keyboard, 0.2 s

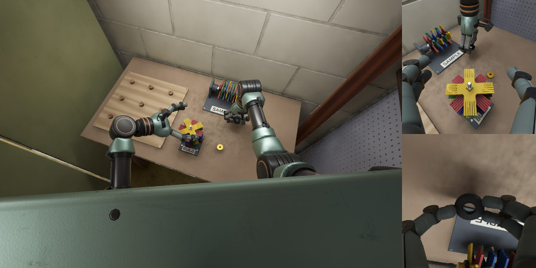R 173 772 422, 0 100 1, -100 0 1, 33, tips 0 -26 129, 12 24 130, -12 24 130. L -46 605 327, 80 47 37, 38 9 -92, 114, tips 0 66 146, 12 -64 147, -12 -65 146. Base. Head -4 66. Camera 809, 0 91 41, 100 0 0

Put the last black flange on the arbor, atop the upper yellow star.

R> d5 r43 w14 q2 x15
